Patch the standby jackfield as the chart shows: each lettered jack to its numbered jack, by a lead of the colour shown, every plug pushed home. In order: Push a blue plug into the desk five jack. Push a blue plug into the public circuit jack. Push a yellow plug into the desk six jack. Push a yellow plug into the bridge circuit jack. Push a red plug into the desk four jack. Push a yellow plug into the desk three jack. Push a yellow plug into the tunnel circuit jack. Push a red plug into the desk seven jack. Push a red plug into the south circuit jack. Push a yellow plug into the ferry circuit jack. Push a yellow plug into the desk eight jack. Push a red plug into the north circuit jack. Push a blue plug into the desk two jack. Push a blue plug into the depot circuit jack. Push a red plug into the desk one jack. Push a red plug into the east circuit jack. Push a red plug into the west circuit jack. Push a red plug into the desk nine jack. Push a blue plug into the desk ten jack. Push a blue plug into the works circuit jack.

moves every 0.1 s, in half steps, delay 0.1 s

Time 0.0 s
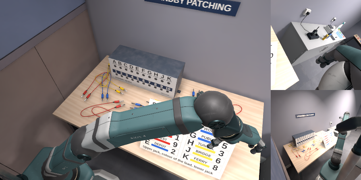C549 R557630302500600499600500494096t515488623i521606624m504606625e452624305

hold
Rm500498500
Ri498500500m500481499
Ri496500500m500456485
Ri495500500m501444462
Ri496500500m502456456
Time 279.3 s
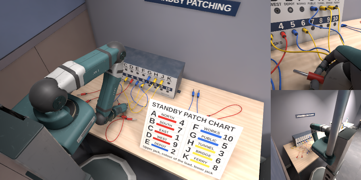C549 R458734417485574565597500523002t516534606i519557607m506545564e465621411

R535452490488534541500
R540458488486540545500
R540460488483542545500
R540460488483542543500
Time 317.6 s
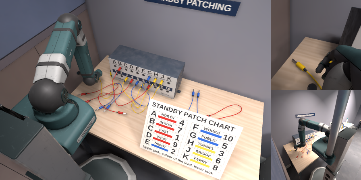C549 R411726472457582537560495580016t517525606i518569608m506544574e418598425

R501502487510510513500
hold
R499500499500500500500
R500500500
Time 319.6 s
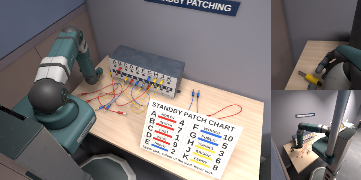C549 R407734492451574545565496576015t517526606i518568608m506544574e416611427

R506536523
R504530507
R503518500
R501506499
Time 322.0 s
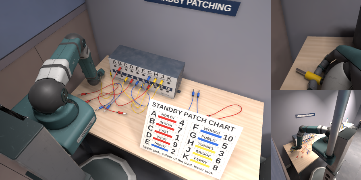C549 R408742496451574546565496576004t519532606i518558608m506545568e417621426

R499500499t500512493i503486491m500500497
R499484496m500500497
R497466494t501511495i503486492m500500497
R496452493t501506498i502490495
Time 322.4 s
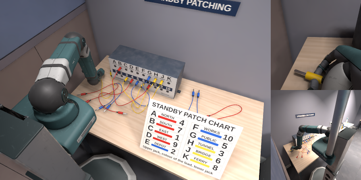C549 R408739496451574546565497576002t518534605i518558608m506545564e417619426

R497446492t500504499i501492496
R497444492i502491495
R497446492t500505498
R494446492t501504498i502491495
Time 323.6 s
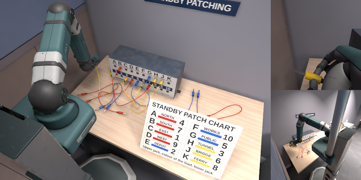C549 R406702490451574545565496576003t518534606i519558609m506545563e416583422

R494394480500498500500t501507497i502489494
R493392479t501508496i502488493
R493392479t501510496i502487492
R494392480t502511495i502486491
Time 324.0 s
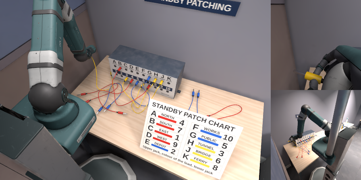C549 R405680486450574545564496577003t518534606i519558609m506545563e415563411

R494392480t502512494i503485490
R494392477500498500500
R493392476
R494394472
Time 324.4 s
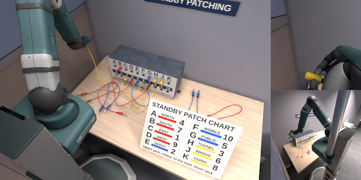C549 R405656481450574545564496577002t518534606i518557608m506545563e415545394

R493396468
R493396465500498500500
R491396466
R491396466499498499500
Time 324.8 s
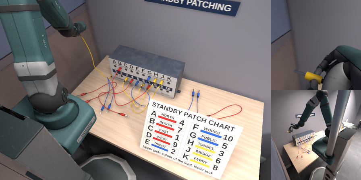C549 R403634474450574545563496578002t518534606i518557608m506545563e416533372

R493396465
R493396465500498500500
R493400468
R493418473
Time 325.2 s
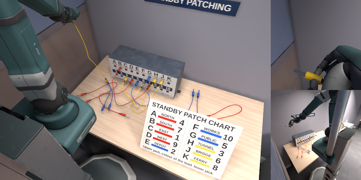C549 R402611466449574544562496578002t518534606i518557608m506545563e416527348

R496442482497498500500t502510495i503486491
R497468492t502509496i503487492
Rt502504499i502491495m500501499
Rt501504499i502492495
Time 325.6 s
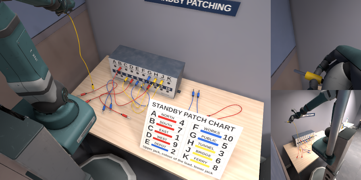C549 R401601462449574543561497579002t519534606i518557609m506545563e417527336

hold
hold
hold
hold
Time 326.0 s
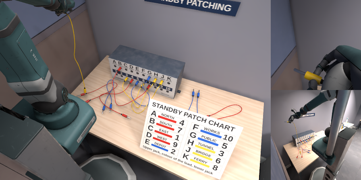C549 R401601463449574543561497579004t519533607i519558609m506546562e417527336

hold
hold
hold
hold
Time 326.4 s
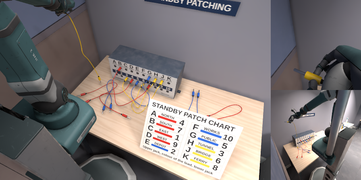C549 R401601463449574543561497579004t519533607i519558609m506546562e417527336

hold
hold
hold
hold
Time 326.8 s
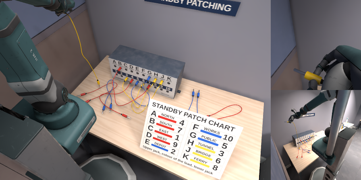C549 R401601463449574543561497579004t519533607i519558609m506546562e417527336

hold
hold
hold
hold
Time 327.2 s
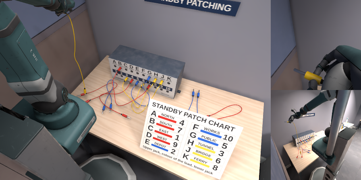C549 R401601463449574543561497579004t519533607i519558609m506546562e417527336

hold
hold
hold
hold
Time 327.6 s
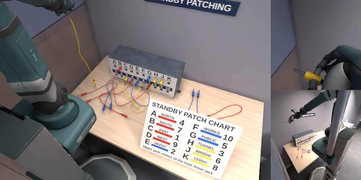C549 R401601463449574543561497579004t519533607i519558609m506546562e417527336

hold
R503500491490504504500
R506502483479510510500t502508496i502489493m500499501
R508502474466516514500t502509496i502488493
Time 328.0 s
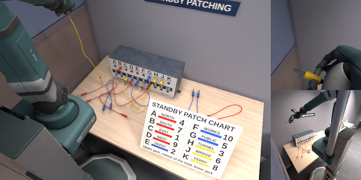C549 R402601461448575540563502578004t519533607i519558609m506546562e417527336

R510504467456520516500i501488492
R508504466452522517500t502511495i499485490
R510504465451526516500t503514493i499484488
R512506465451526513500t503516492i500482487
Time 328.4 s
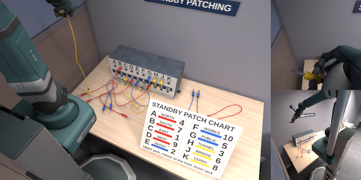C549 R403602454443579525572532562003t518533607i521557609m506545563e417527336

R515508462453528510500t504518490i503481486
R524512453455530509500t504520489i505480485
R534518446458532506500t503521488i505479484
R545524440463534506500
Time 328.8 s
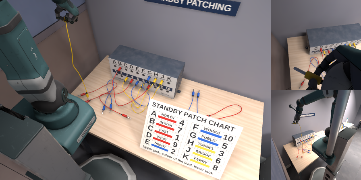C549 R407605444441580511579554530002t520534606i518557608m506545563e416527340

R553528435468534504500t502520489
R557528433470536504500
R559530432472536503500
R557530433473538504500
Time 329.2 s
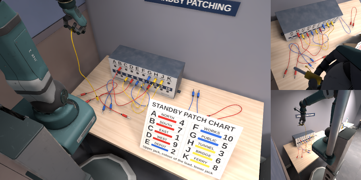C549 R418610430440580509580560495002t520534606i518557608m506545563e416527339

R556532435473538504500
R555536439476538504500
R550542446480536503500
R544550459486532503500
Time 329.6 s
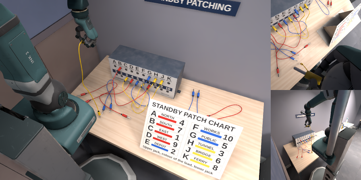C549 R431617416441580511572559463002t520534606i518557608m506545563e415527338

R539556471492526500500
R534562483497520500500
R530564490501516499500
R532566493503516497500
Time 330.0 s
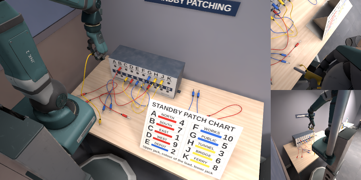C549 R440630410442580518563557448002t520534606i518557608m506545563e417527342

R538566493506518497500
R544566493508518494500
R547568493510520493500
R551568494511520491500
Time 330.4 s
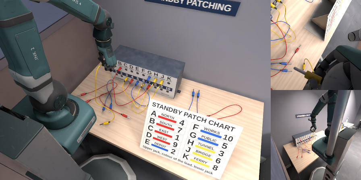C549 R450644409447580528558558443002t520534606i518557608m506545563e421527349

R555568498513520490500
R564568504514516489500
R572568509515512487500
R579564519520506483500
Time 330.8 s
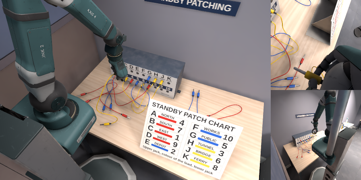C549 R463659409457580541554560441002t520534606i518557608m506545563e430530358

R588560528521500479500
R592558532520496477500
R596558533518494476500
R596556530518494473500
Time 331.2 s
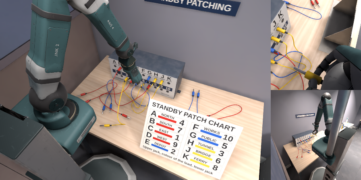C549 R482672416467579552563559449002t520534606i518557608m506545563e444536368

R598554526517492472500
R598552515515492470500
R598550506512492470500
R596548499511492469500
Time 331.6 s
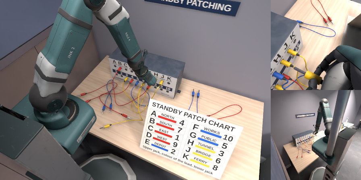C549 R502683421479578559576551460002t520534606i518557608m506545563e459547376

R592546495508490469500
R582550494505492472500
R571552497504494476500
R552554504503496486500
